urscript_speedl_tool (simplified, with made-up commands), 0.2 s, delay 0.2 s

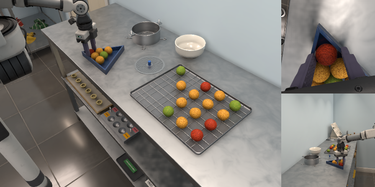R -276 614 957, 0 100 1, 35 -1 94, 47. Base. Camera 1495, -4 69 72, 100 6 0

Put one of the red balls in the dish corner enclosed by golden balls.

speedl(in_tool([0.001, 0.001, -0.044, 0.00, 0.00, 0.00]), a=5)
rq_move(133)
set_base([0.000, 0.000, 0.00])
